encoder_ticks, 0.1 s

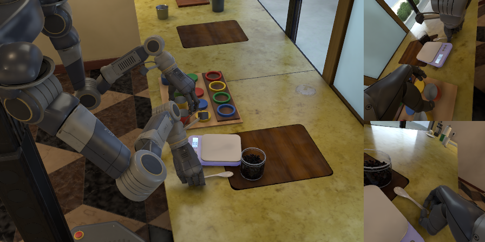R joints 24 53 -103 86 25 -105 157, 463 -148 -4, 26 3 -97, 12 -99 0, 0, tips 18 35 106, 19 54 107, 7 44 69, -10 41 61, -21 40 55. L joints 5 12 -3 107 26 -90 -39, 450 135 76, 0 0 -100, -73 68 0, 64, tips 15 -7 124, 24 -86 125, 6 -86 125, -10 -40 66, -22 -39 60. Torso joints 703. Base. Camera 332 -929 887, 8 77 -63, 99 -14 -5
2326,2651,880,3025,2328,853,3839,0,18,35,106,19,54,107,7,44,69,-10,41,61,-21,40,55,2107,2179,2013,3261,2340,1024,1608,64,15,-7,124,24,-86,125,6,-86,125,-10,-40,66,-22,-39,60,703,0,0,2048

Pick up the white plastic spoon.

2328,2656,885,3036,2330,842,3836,0,18,38,105,19,52,106,7,44,69,-10,41,61,-21,40,55,2107,2179,2013,3262,2341,1024,1608,65,15,-7,124,24,-86,125,6,-87,125,-10,-40,67,-20,-39,60,703,0,0,2048
